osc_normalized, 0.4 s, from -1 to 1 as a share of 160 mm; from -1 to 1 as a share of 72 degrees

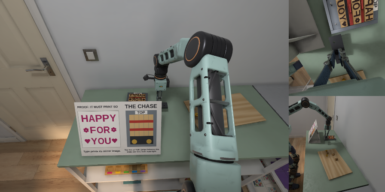R 595 26 915, -12 -1 -99, 99 -2 -12, 14. Base. Camera 1 133 1567, 71 -2 -71, -3 -100 0

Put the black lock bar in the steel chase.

[0.031, 0.623, -0.041, 0.001, 0.013, -0.019, 0.87, 0.000, 0.000, 0.000]
